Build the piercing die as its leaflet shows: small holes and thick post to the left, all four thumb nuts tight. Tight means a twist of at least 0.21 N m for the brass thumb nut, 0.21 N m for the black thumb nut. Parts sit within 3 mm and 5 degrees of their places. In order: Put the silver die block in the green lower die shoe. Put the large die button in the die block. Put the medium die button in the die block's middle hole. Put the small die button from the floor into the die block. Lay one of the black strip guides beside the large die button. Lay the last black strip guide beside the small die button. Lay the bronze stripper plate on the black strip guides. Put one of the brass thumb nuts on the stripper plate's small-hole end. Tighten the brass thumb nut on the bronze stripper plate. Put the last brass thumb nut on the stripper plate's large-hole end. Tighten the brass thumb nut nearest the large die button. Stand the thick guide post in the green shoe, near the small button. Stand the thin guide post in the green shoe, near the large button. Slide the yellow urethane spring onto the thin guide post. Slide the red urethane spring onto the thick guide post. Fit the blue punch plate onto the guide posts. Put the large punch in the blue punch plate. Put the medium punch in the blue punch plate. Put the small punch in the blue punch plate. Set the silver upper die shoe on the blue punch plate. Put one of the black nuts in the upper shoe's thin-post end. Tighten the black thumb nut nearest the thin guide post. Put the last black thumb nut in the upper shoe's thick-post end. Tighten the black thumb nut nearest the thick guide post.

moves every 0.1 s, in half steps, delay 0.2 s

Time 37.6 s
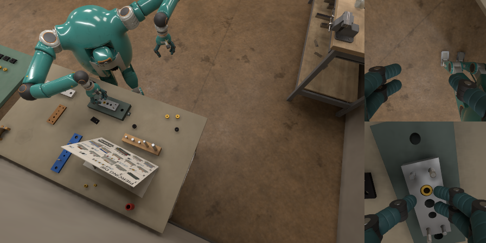C567 R369765402504600499553499585022t500480646i512519646m488519647e294716387 L474732466500600500408500461061t500540645i512461646m488461646e491677538

R451450493 L534472427500460500500t500488500i500512500m500512500
R430444491501500503500 L541466409500448500500t500493500i500507500m500507500
R419444491 L544464401500444500500t500493498i500505499m500505499
R418448490 L547466400500444500500t500497500i500503500m500503500
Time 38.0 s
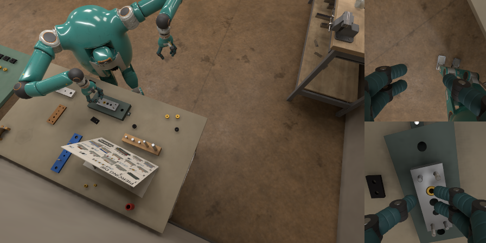C567 R363758402504600499553499585022t500480646i512519646m488519647e288712388 L479728456500600500416500445042t500530645i512471646m488470646e494678529

R416452489501500503500 L547472400501442498500t500494498i500504499m500504499e502498399
R413454491 L546480402501444498500t500485495i500512497m500512497e494496403
R413456491501500503500 L538496423501456498500t500499500i500501500m500501500
R411458490 L526512446499468497500t500492498i500507499m500507499
